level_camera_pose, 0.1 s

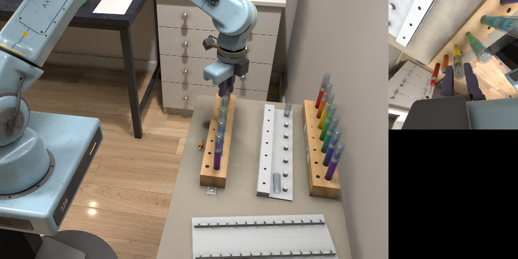R 90 546 764, -1 100 -1, -68 -1 -73, 19. Camera 684, 0 67 74, 100 -1 0
R522636441499600499432499427019

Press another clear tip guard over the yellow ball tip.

R523637441500600499432499427032
